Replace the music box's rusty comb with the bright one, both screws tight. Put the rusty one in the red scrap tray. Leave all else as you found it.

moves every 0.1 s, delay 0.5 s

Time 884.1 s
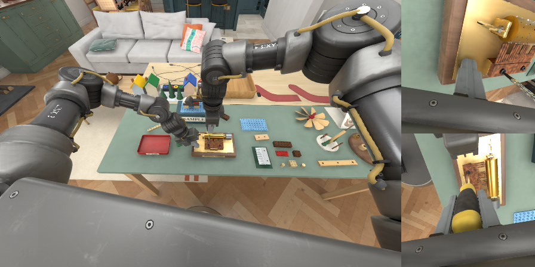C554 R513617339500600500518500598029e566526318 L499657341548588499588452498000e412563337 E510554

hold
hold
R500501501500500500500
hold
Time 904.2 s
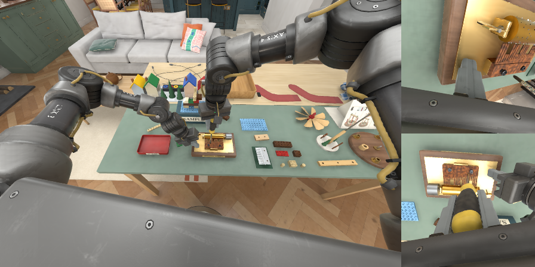C554 R516614339500600501400500494029e569520316 L499657341548588499588452498000e412563337 E510554

R513500501500565500500e513501499
R511500501499566500500e509500499
R509501500499566500500e508500499
R507501501500567500500e506502500
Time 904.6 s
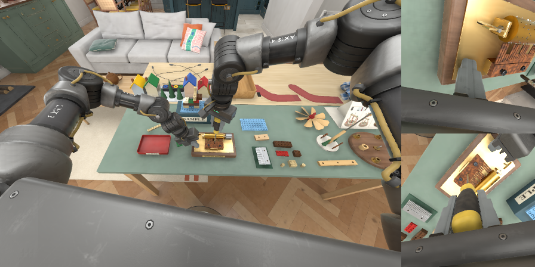C554 R521614339500600500432500573029e575522317 L499657341548588499588452498000e412563337 E510554

R505501501500565500500e504498499
R502505501500566500500e503505501
R501509501500561500500e502512503
R500510500500542500500e503513503
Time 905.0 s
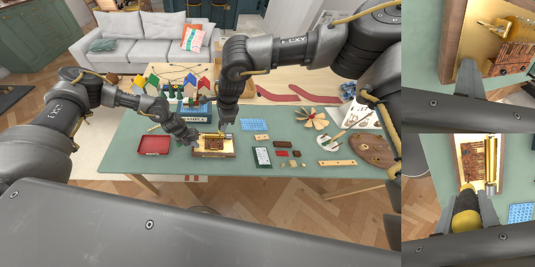C554 R526614339500600500523500597029e579523317 L499657341548588499588452498000e412563337 E510554

R501505502500519500500
R501501501
hold
hold
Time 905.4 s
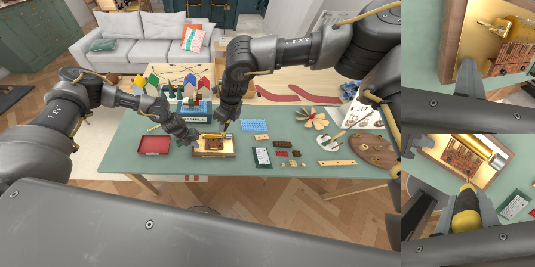C554 R528615339500600500583500555029e580525317 L499657341548588499588452498000e412563337 E510554

R500505501500498500500
R500508501500492500500
R500508500500472500500
R500505501500450500500
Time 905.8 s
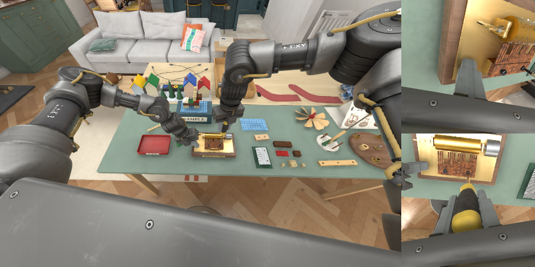C554 R528617339500600500595500531029e581526318 L499657341548588499588452498000e412563337 E510554

R500505501500436500500e495489498
R500505501499433500500e493487497
R500505501500432500500e493487497
R500505500500433500500e493489497
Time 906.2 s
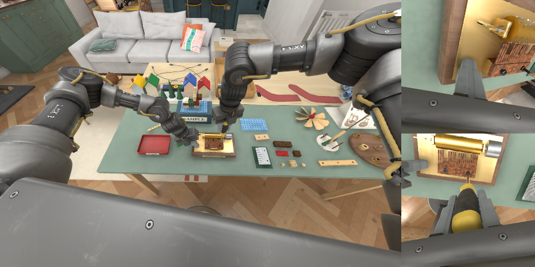C554 R528618339500600501586499552029e580527318 L499657341548588499588452498000e412563337 E510554

R500504500500432500500e492488497
R500504501500433500500e491489497
R500504501499433500500e491487496
R501504501499432500500
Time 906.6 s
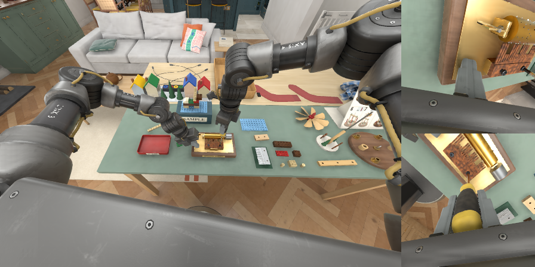C554 R528618339500600500526500596029e578522317 L499657341548588499588452498000e412563337 E510554

R501504500500433500500
R501504500500432500500
R500504501500433500500
R500504501500432499500e492495498
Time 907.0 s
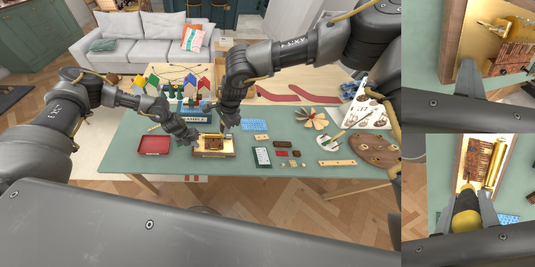C554 R528618339500600500442500581029e575516315 L499657341548588499588452498000e412563337 E510554

R500504501500432499500e496497499
R501504501500432500500e499502501
R501504501500432500500e502502501
R501504501500433500500e500500500
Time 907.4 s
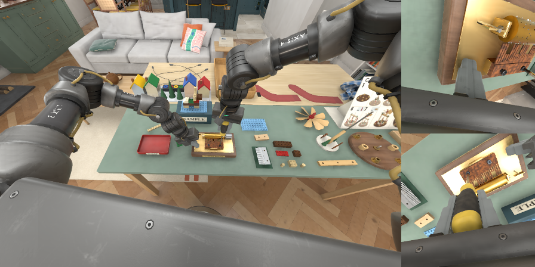C554 R528618339500600500400500507029e573512313 L499657341548588499588452498000e412563337 E510554

R501504501500433500500e500502501
R500504502500434500500e499502501
R500504502500433500500e501504502
R500503501500437500500e499500500
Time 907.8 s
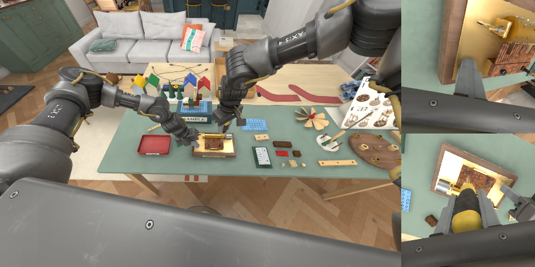C554 R528618339500600500432500427029e572511313 L499657341548588499587452498000e412563337 E510554

R500500501500456500500
R500496501500484500500
R500495501500520500500
R500496501500548500500
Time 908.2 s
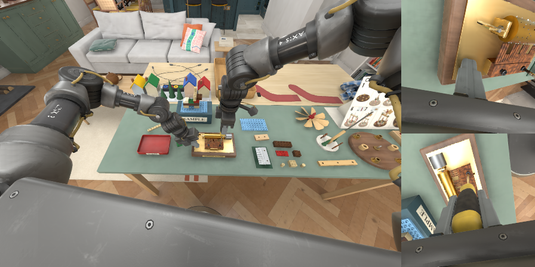C554 R528618339500600500524500403029e571511313 L499657341548588499588452498000e412563337 E510554

R501500501500563501500
R501501501500566500500
R501501501500567500500e508512504
R500500500500567500500
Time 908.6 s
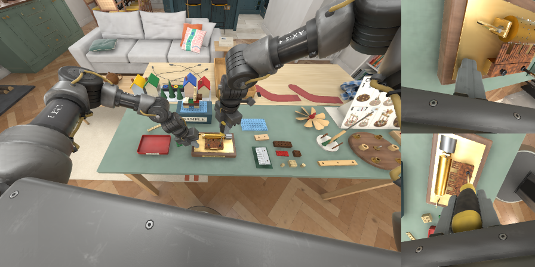C554 R528617339500600500540500408029e572510312 L499657341548588499587452498000e412563337 E510554

R500500501500568500500
R500500501500567500500
R500501501500567500500
R500501501500567500500e504510503
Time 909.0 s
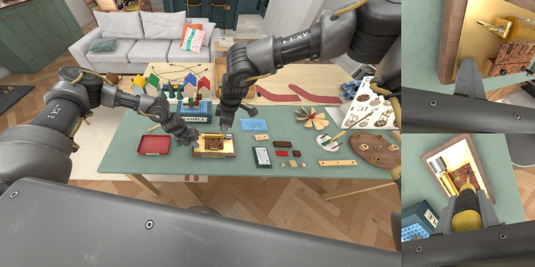C554 R528617339500600500458500409029e575515314 L499657341548588499588452498000e412563337 E510554

R500501501500567500500e502506502
R500500501500567500500
R499500500500567500500
R500500500500568500500e503509502
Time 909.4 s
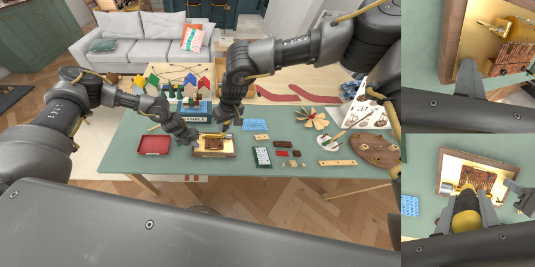C554 R528616339500600500401500488029e579521316 L499657341548588499588452498000e412563337 E510554

R500500501500567500500e501501500
R500500501500567501500
R499501501500567501500e499499500
R500501501499567500500
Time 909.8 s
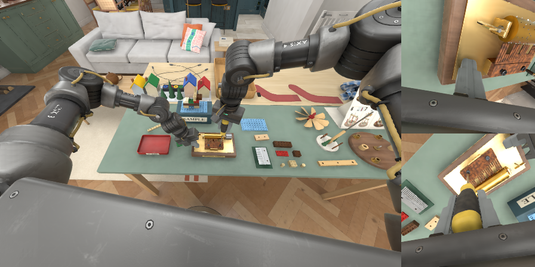C554 R528617339500600500421500561029e580524317 L499657341548588499588452498000e412563337 E510554

R501500501499567500500e498495499
R500500501499567500500e500500500
R501500501500567500500
R500501501500563500500e501501500
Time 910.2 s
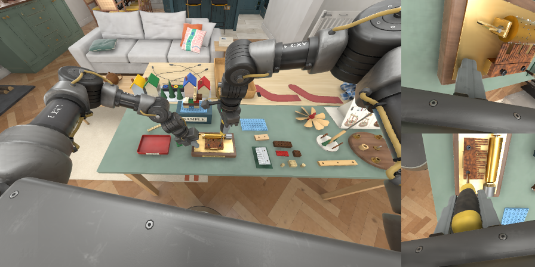C554 R528616339500600501498499600029e581526317 L499657341548588499588452498000e412563337 E510554

R501501501500543500500
R501500501500519500500
hold
R500500501
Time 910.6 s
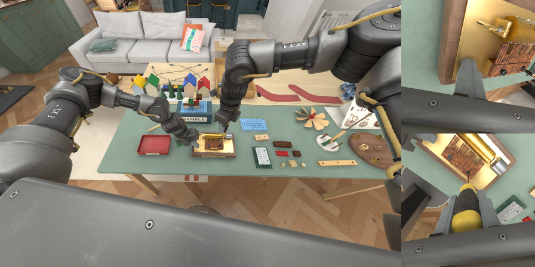C554 R528616339500600500576500565029e580526317 L499657341548588499588452498000e412563337 E510554

R500500501500500500500
hold
hold
R500504501500498500500
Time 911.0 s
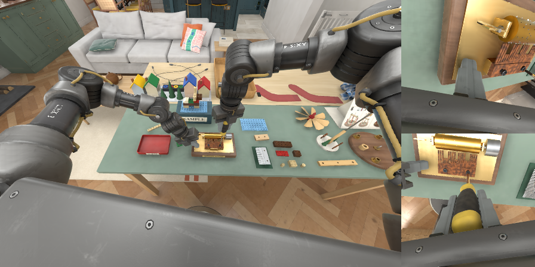C554 R528616339500600500595500531029e581526317 L499657341548588499588452498000e412563337 E510554

R500508502500492500500e498499500
R500508501500472500500
R500503501500450500500
R500503501500437500500
R500503501500434500500e493487497
R500503501500432500500
R500503501500432500500
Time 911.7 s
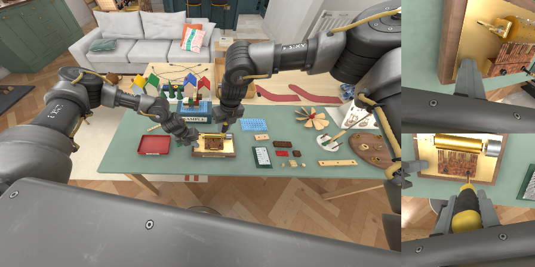C554 R528618339500600500593500538029e580525317 L499657341548588499588452498000e412563337 E510554

R500503501500432500500e492487496
R500503501500433500500
R500503500500433500500
R500503501500433500500e491487495
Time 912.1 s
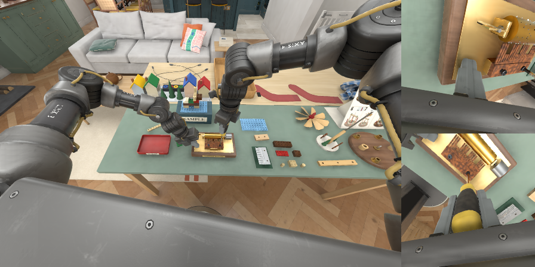C554 R528618339500600500537500593029e577520316 L499657341548588499588452498000e412563337 E510554

R501503501500432500500
R500503501500432500500
R500503501500432500500e496497499
R500503501500433500500e500500500
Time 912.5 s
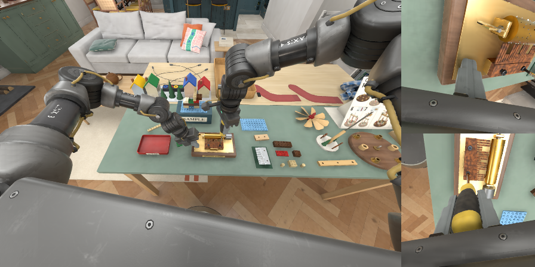C554 R528618339500600500451500587029e574515315 L499657341548588499588452498000e412563337 E510554

R501503501500433501500
R501503501500432501500e503502501
R501503501500432500500
R500503501500432500500e501504502
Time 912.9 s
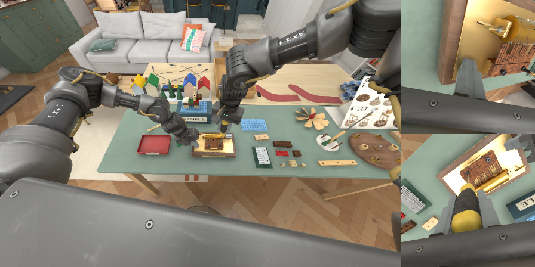C554 R528618339500600500401500517029e571511313 L499657341548588499588452498000e412563337 E510554

R500503501500432500500
R500503501500433500500e502504502
R500503501500432500500
R501502501500437500500e503503501
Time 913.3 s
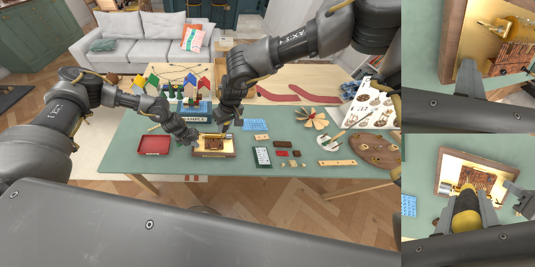C554 R528618339500600500424500435029e571511313 L499657341548588499588452498000e412563337 E510554

R501499501500457500500
R501496501500485500500
R501496501500520500500
R500497501500548500500
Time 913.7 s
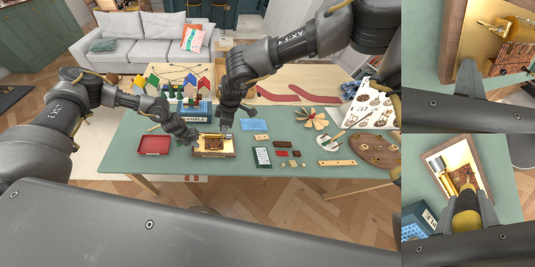C554 R528618339500600500502500400029e571511313 L499657341548588499588452498000e412563337 E510554

R500500501500563500500
R500500501499566500500
R500501501500567500500
R500500501500567500500
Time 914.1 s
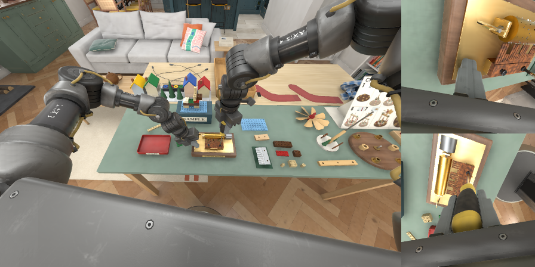C554 R528617339500600500546500411029e572510312 L499657341548588499588452498000e412563337 E510554

R500501500500567500500e508513504
R500500501500567500500
R500501500500568500500
R501500501500568500500e504508502
